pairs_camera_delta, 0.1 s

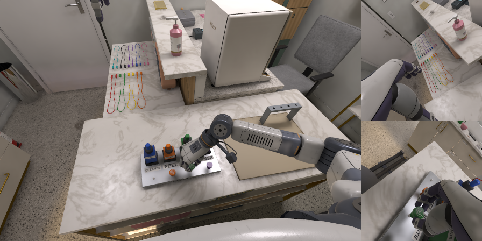R 44 183 646, 0 64 77, -93 28 -23, 18, tips 15 29 124, 24 62 126, 6 62 125, -10 43 56, -22 42 51. L -195 -279 393, 0 63 77, 20 76 -62, 96, tips 15 12 123, 21 -106 124, 4 -106 125, -13 -107 122, -28 -104 102. Base. Camera 687, 0 -63 -77

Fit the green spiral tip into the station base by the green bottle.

R: position x=+0 y=+0 z=+1 rotation rx=+0.1 ry=+0.0 rz=+0.1 grip=-15 thumb thumb_x=+2 thumb_y=+20 thumb_z=-6 index index_x=-2 index_y=-11 index_z=-4 middle middle_x=+0 middle_y=-7 middle_z=-4 ring ring_x=+0 ring_y=-1 ring_z=+0 little little_x=+0 little_y=+0 little_z=+0 | L: position x=-1 y=+0 z=+0 | base forward=+0 left=+0 turn_left=+0.0
